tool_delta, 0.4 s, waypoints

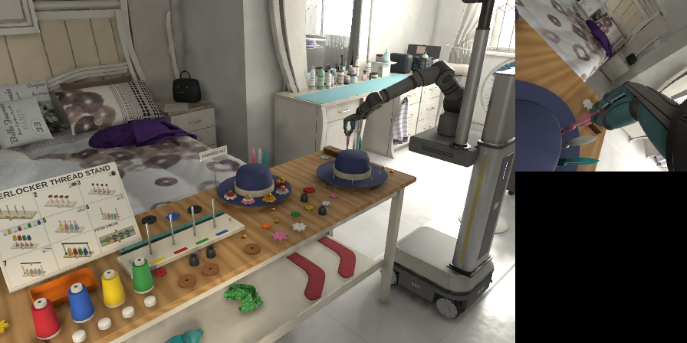R 423 595 1784, -5 100 7, -63 -9 77, 0, tips 12 33 104, 20 43 105, 6 43 105. Base. Camera 784, -1 40 92, 100 2 0

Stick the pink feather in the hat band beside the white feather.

R500499510500499499501t501513496i498493497m499493496 B500500500
